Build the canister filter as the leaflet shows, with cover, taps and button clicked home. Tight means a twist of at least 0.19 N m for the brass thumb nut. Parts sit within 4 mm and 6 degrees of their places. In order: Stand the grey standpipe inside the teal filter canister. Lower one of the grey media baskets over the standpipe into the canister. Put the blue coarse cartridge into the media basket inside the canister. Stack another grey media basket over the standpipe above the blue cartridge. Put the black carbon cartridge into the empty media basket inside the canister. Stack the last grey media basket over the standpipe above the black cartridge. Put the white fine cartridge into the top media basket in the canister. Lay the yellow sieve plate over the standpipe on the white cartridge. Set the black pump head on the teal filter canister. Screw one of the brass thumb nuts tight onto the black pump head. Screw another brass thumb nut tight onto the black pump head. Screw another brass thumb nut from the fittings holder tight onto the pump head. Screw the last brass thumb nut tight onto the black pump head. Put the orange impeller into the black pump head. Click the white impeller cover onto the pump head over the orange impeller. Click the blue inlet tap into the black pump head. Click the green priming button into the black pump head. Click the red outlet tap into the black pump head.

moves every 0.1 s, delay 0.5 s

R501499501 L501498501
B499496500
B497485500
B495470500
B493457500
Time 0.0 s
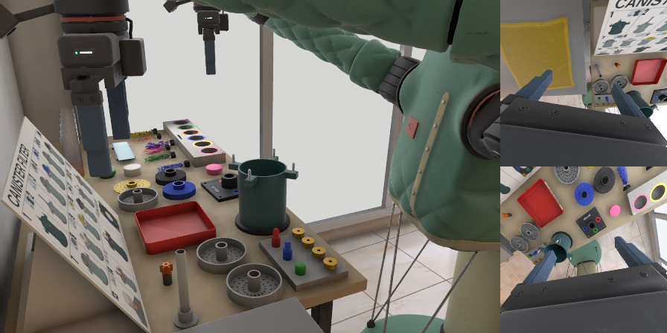C522 R476539502500600500489500599110e512505621 L461541362500600500489500599110e575506310

B491448500
B490442500
B490442500
B491447500
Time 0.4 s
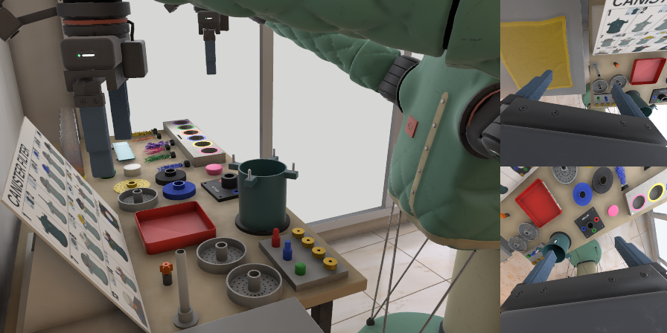C522 R477539505500600501489499599110e512505624 L461542365500600501489499599110e575506313

B492455499
B495469499
B497484499
hold
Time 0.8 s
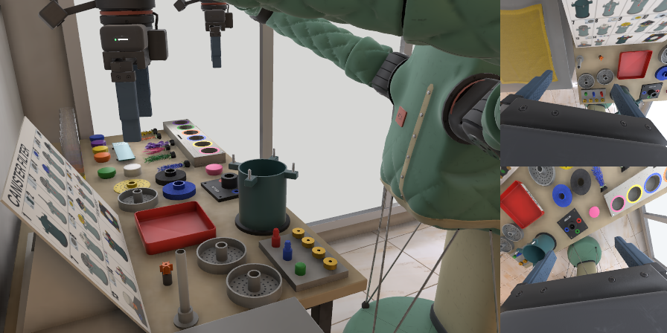C522 R478539530500600500489500599110e514505646 L463540390500600500489500599110e576506334

hold
hold
hold
hold
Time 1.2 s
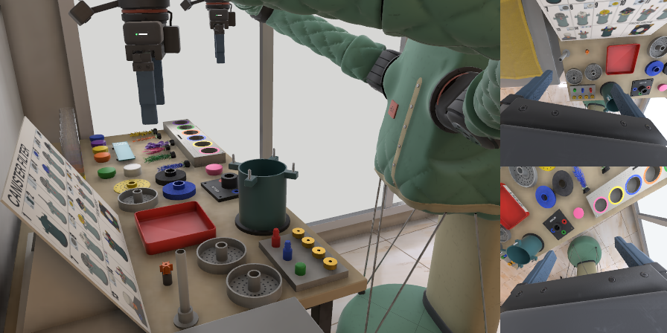C522 R479539546500600500489500599110e514505664 L463540406500600499489501599110e577506353

hold
hold
hold
R502489500
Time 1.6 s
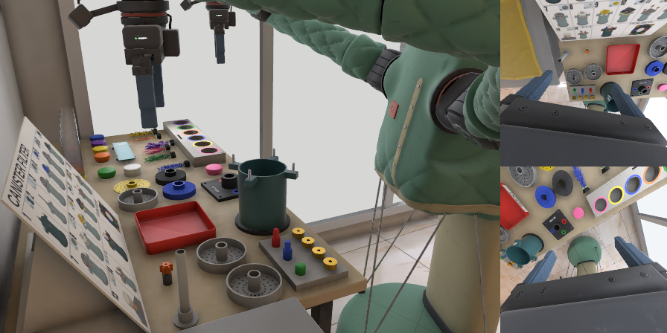C522 R479539546500600501489499599110e515505665 L463541406500600500489500599110e577506354

R504477501500501500500 L501498502
R507462500500503500500
R508453499499505500500e504480490
R509450498499505501500e505477488
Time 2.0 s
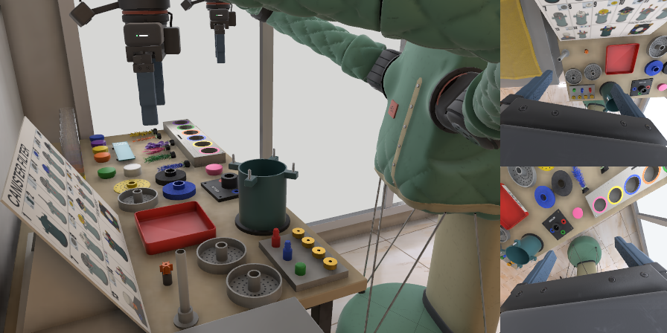C522 R479539547500600500489500599110e515505666 L463541407500600500489500599110e577506354

R509452498500504501500e504479488
R507465499500503500500e501486489 L501498501
R504476499e500491491
R502489501e498497494
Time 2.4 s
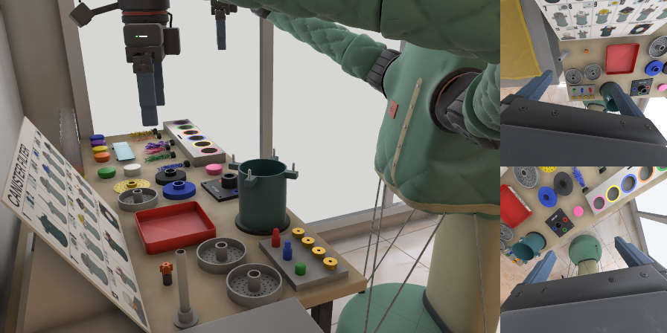C522 R481528546501600500492500600110e516502664 L463541407500600500489500599110e577506354

R502496502e496501496
hold
hold
hold
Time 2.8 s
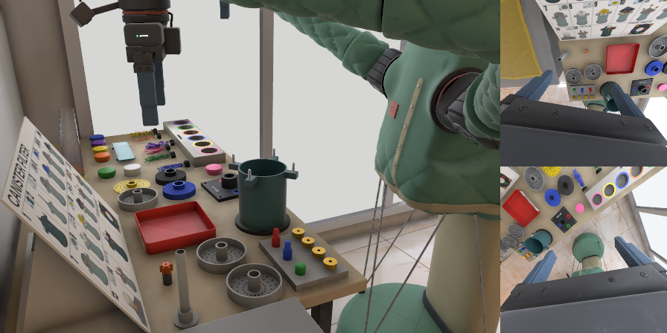C522 R484511545500600500497500600110e519492661 L464541406500600500489500599110e577506354

hold
hold
R502498503
hold
hold
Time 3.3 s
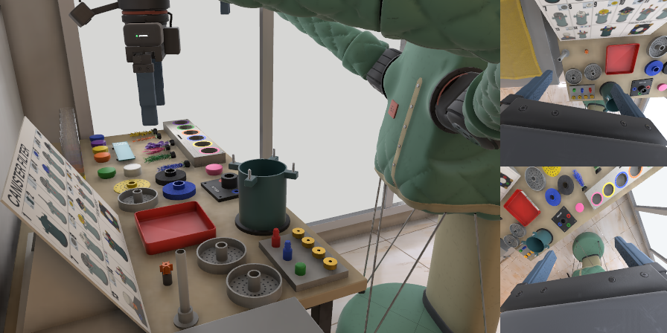C522 R484509545500600500497500600110e519491660 L463541407500600500489500599110e577506354

hold
hold
L502501499
L504509492
L507520482
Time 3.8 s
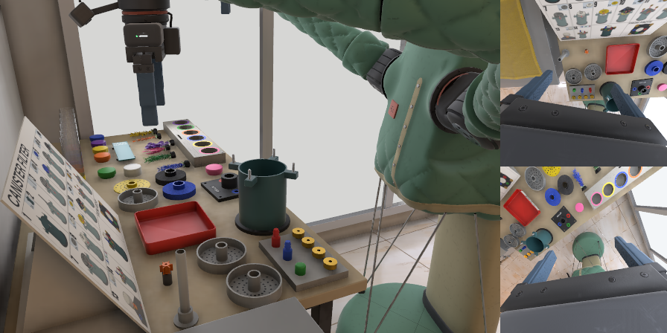C522 R484509545500600500497500600110e520491661 L464541407500600500489500599110e577506354

L510531473
L514538468
L516541467
L516537471
L515531477
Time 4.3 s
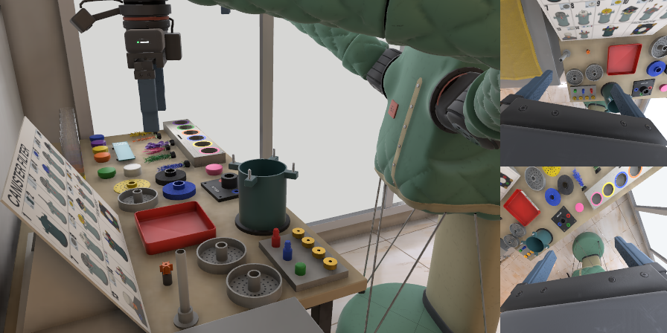C522 R484509545500600500497500600110e519491661 L464543405500600500489500599110e578507353

L510519487
L505508494
hold
hold
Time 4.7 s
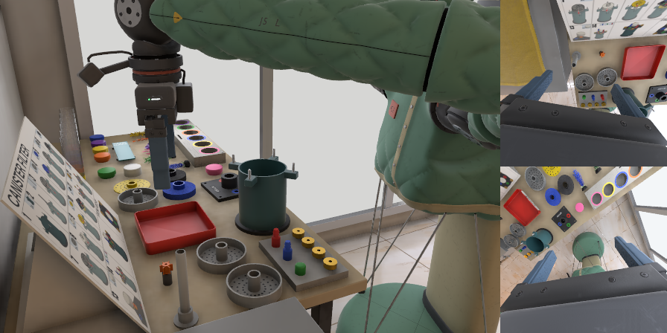C522 R484509545500600500497500600110e519491661 L470561390500600500489500599110e586518346

hold
hold
hold
hold
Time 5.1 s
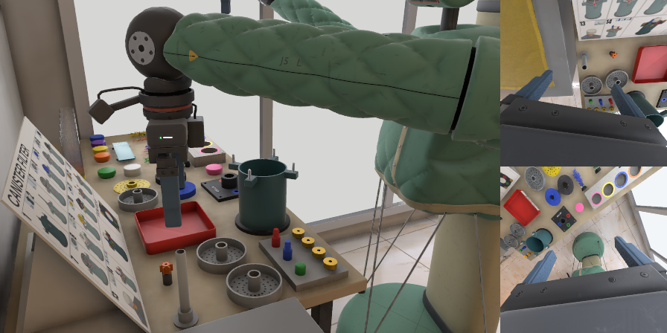C522 R484509545500600500497500600110e520491661 L473568385500600500489500599110e592525342

L502496503
hold
hold
hold
L501505501500500500460
